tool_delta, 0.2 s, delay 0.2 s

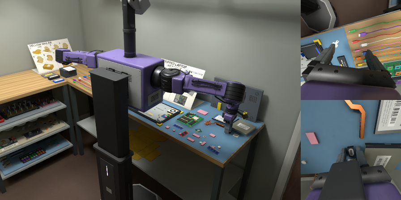R 484 821 1235, 0 100 0, 60 0 80, 33. L -275 709 1675, 0 100 0, -37 0 93, 94. Base. Camera 840, 0 45 89, 100 -1 0

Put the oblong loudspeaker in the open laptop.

R500500500500500500480 L500500500 B500500500
